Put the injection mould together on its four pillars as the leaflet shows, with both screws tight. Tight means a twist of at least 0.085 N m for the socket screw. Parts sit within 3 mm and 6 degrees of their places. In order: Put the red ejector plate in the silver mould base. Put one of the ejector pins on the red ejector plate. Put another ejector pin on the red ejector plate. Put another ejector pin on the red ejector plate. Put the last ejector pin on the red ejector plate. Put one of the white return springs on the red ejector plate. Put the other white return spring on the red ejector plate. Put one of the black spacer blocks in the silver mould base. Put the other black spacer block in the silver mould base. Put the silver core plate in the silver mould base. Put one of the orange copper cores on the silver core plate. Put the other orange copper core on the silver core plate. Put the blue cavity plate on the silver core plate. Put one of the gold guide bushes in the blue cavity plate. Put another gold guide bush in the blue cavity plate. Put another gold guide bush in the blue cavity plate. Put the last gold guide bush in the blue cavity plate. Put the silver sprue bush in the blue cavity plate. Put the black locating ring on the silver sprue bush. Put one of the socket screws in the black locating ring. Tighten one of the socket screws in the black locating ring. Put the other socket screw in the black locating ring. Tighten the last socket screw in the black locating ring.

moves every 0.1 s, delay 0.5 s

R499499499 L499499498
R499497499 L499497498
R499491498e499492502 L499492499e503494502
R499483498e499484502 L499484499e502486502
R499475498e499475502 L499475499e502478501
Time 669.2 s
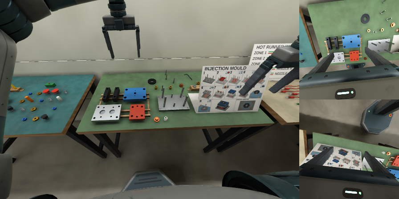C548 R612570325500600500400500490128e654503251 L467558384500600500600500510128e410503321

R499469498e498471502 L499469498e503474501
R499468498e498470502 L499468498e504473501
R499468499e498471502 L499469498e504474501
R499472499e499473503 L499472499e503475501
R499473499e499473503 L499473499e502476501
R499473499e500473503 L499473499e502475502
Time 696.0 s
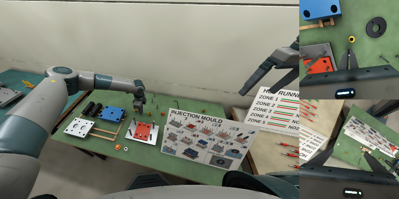C548 R612570325500600499400500490128e654503251 L482660362500600500524500597007e410557330

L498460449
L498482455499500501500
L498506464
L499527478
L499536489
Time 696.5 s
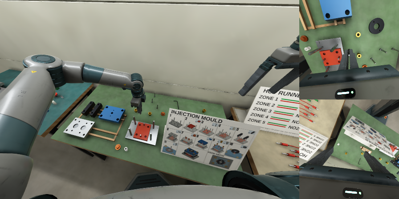C548 R612570325500600499400500490128e654503251 L482639349501600501524499597007e403543329

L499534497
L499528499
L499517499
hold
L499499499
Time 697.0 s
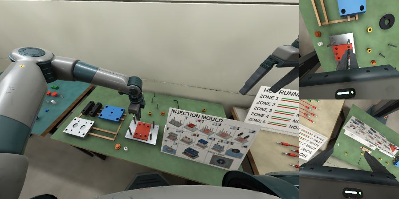C548 R612569325500600499400500490128e654502251 L481640335500600500524501597007e402543329

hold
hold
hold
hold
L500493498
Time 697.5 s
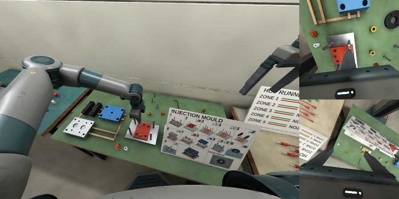C548 R612569325500600500400500490128e654502251 L481647336500600500524500597000e403548329

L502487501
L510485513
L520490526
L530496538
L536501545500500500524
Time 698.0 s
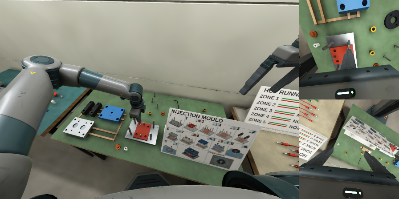C548 R612569325500600499400500490128e654502251 L481647335500600500524500597000e403547329

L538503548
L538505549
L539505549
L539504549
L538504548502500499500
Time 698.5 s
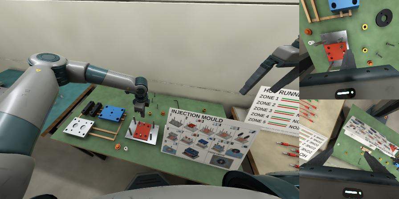C548 R612569325500600499400500490128e654502251 L491643347499600499524501597010e412547332

L535504545
L526506533
L515507520
L506505509
hold
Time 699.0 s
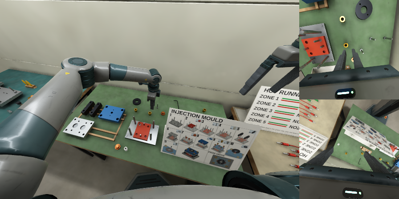C548 R612569325500600499400500490128e654502251 L508645368500600498524502597024e434553334

hold
hold
hold
hold
hold
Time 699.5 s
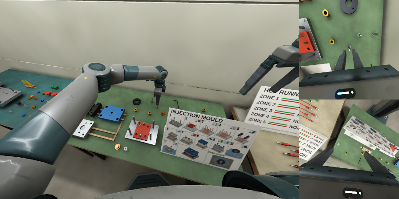C548 R612569325500600499400500490128e653502251 L515648378500600500524500597024e445557334

hold
hold
hold
L499504499
L499509500
L499516500
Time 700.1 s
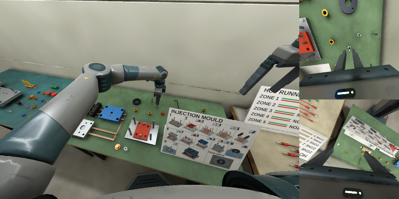C548 R612569325500600499400500490128e653502251 L515648378500600500524500597024e445557334

L499519500
L499521499
L498520499
L498517499
L499514498
L499509498
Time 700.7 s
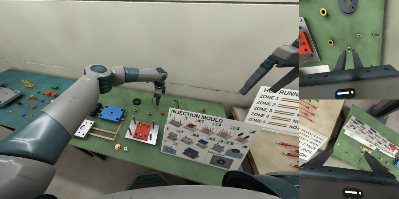C548 R612569325500600499400500490128e653502251 L515652378500600500524500597024e446560334

hold
hold
L499499499
L499499499500500500476
hold
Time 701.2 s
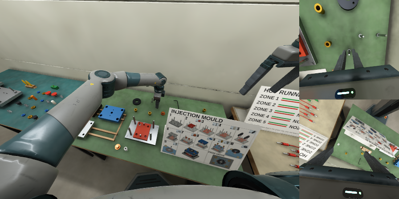C548 R612569325500600499400500490128e653502251 L515660378500600500524500597024e447564333

hold
hold
hold
hold
L499491498
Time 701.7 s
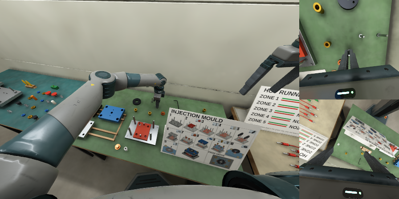C548 R612569325500600499400500490128e653502251 L515661378500600500524500597007e447565333

L498482496
L494470486
L490463473e476470505
L485459459e466464504
L482459451
L480461446
L479463444
L479468442
